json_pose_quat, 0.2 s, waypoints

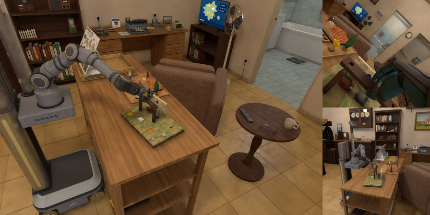R 559 -307 145, 26 7 -96, 95 18 27, 19, tips 12 23 105, 18 54 106, 3 55 105. Base. Camera 192 -1170 752, 39 72 -58, 89 -45 4
{"arm": {"position": [0.559, -0.307, 0.145], "rotation": [0.080, 0.630, 0.764, 0.111], "gripper": 0.019, "thumb": [0.012, 0.023, 0.105], "index": [0.018, 0.054, 0.106], "middle": [0.003, 0.055, 0.105]}, "base": [0.000, 0.000, 0.000]}

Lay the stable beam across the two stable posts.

{"arm": {"position": [0.559, -0.307, 0.141], "rotation": [0.032, 0.635, 0.770, 0.050], "gripper": 0.005, "thumb": [0.013, 0.030, 0.103], "index": [0.018, 0.049, 0.104], "middle": [0.003, 0.053, 0.105]}}
